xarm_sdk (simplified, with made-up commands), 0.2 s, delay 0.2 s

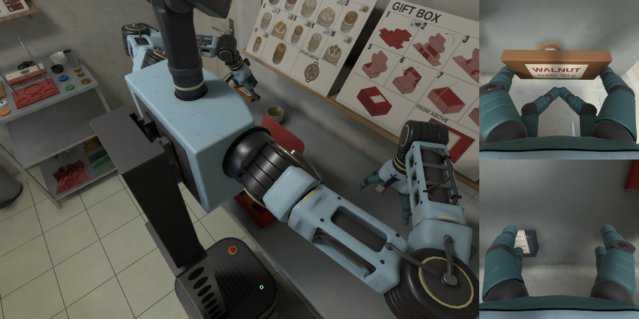R 371 -346 1070, 0 0 -100, 0 100 0, 112, tips 19 -66 131, 19 66 131, -19 66 131, -19 -67 131. L 450 328 1034, 41 0 -91, 0 100 0, 112, tips 19 63 131, 19 -69 129, -19 -5 131, -19 5 131. Base. Camera -146 -463 1703, 36 56 -75, 80 -60 -6
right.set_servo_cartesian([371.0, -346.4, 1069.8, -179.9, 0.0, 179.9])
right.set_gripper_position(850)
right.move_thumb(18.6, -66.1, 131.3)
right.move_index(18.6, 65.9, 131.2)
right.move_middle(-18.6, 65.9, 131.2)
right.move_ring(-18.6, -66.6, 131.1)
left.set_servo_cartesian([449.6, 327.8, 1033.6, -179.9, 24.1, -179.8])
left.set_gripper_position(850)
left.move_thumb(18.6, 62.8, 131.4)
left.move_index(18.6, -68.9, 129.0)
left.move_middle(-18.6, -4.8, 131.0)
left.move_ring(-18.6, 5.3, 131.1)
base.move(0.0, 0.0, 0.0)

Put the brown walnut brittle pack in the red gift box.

right.set_servo_cartesian([373.2, -346.6, 1069.3, -180.0, -0.1, 179.9])
right.move_thumb(18.6, -65.7, 131.4)
right.move_index(18.6, 66.2, 131.1)
right.move_middle(-18.6, 65.7, 131.2)
right.move_ring(-18.6, -66.5, 131.2)
left.set_servo_cartesian([451.6, 327.5, 1033.5, -179.9, 24.0, -179.8])
left.set_gripper_position(769)
left.move_thumb(18.6, 45.4, 135.0)
left.move_index(18.6, -37.9, 135.8)
left.move_middle(-18.6, 19.7, 115.6)
left.move_ring(-18.6, -19.5, 115.9)
base.move(-14.9, 0.5, 0.0)
